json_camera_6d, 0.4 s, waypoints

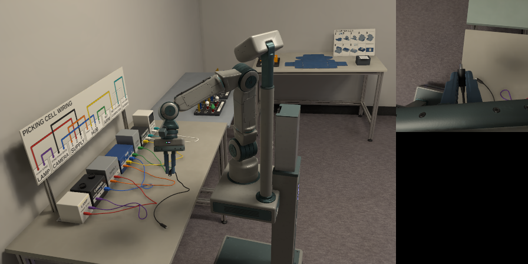R -105 146 1285, 4 100 -1, -100 4 9, 11. Base. Camera 980, -8 -90 -44
{"arm": {"position": [-0.105, 0.146, 1.285], "rotation": [-0.088, -0.010, -0.996, -0.996, 0.036, 0.087], "gripper": 0.011}, "base": [0.000, 0.000, 0.000]}

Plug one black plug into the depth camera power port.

{"arm": {"position": [-0.106, 0.141, 1.283], "rotation": [-0.096, -0.009, -0.995, -0.995, 0.033, 0.095], "gripper": 0.000}, "base": [0.000, 0.000, 0.000]}
